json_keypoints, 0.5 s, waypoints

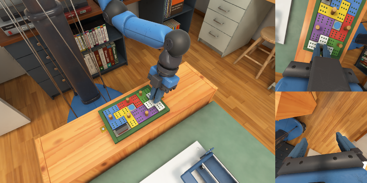R 513 -426 82, 1 0 -100, 71 -71 1, 94. L 561 203 43, 5 -32 -95, -99 -14 0, 12. Base. Camera 807 -5 530, -51 28 -81, 53 84 -5
{"right": {"points": [511.0, -426.5, 202.2, 472.3, -386.1, 81.7, 552.9, -466.7, 82.7]}, "left": {"points": [555.4, 241.4, 156.5, 545.5, 200.9, 42.9, 576.7, 205.4, 42.9]}, "base": [0.0, 0.0, 0.000]}

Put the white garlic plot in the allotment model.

{"right": {"points": [510.9, -426.4, 202.2, 472.2, -386.1, 81.7, 552.9, -466.6, 82.8]}, "left": {"points": [556.0, 241.4, 148.8, 551.8, 201.6, 35.2, 572.0, 204.6, 35.2]}, "base": [0.2, -0.2, 0.000]}
